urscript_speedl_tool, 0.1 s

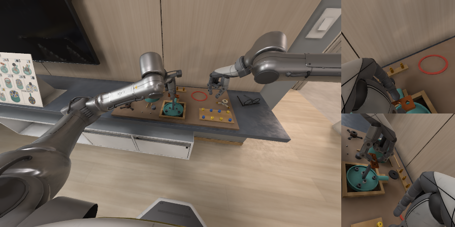R 202 312 436, 0 100 0, -61 0 79, 7, tips 16 34 134, 17 67 135, 6 47 80, -11 44 71. L 19 356 482, 27 96 -2, -12 1 -99, 7, tips 17 -34 123, 18 -68 124, 7 -47 73, -10 -45 64. Base. Head 9 45. Camera 481, 0 71 70, 100 0 0

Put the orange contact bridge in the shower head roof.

speedl(in_tool([0.000, 0.000, 0.000, 0.00, 0.00, 0.00]), a=5) # right
rq_move(239) # right
set_thumb([0.000, 0.000, 0.000]) # right
set_index([0.000, 0.000, 0.000]) # right
set_middle([0.000, 0.000, 0.000]) # right
set_ring([0.000, 0.000, 0.000]) # right
speedl(in_tool([-0.019, 0.005, 0.043, 0.16, 0.13, 0.09]), a=5) # left
rq_move(255) # left
set_thumb([0.000, 0.000, 0.000]) # left
set_index([0.000, 0.000, 0.000]) # left
set_middle([0.000, 0.000, 0.000]) # left
set_ring([0.000, 0.000, 0.000]) # left
set_base([0.000, 0.000, 0.00])
set_head([0.00, 0.00])
